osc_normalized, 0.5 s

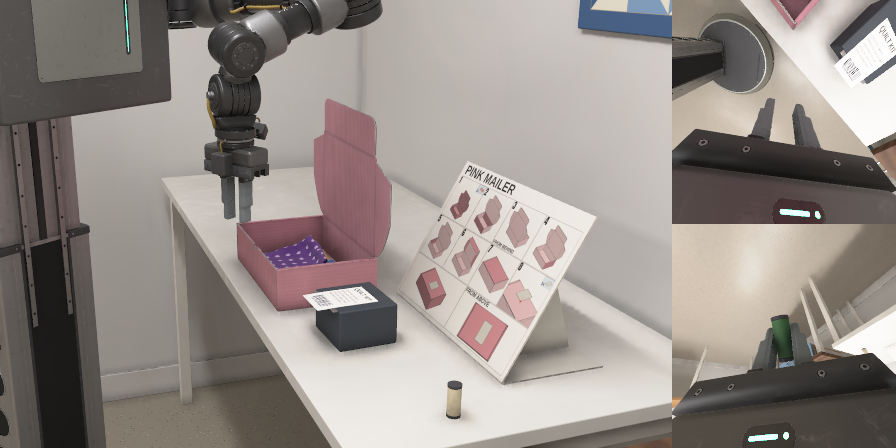R 337 -383 982, 38 7 -92, -18 98 0, 20. L 350 118 1001, 0 0 -100, 100 0 0, 26. Base. Camera 1349 -903 1412, -58 76 -29, 79 61 1

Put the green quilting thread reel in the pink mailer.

[0.000, 0.000, 0.000, 0.000, 0.000, 0.000, 0.71, -0.003, 0.001, 0.000, 0.000, 0.000, 0.000, 0.52, 0.001, 0.000, 0.462]
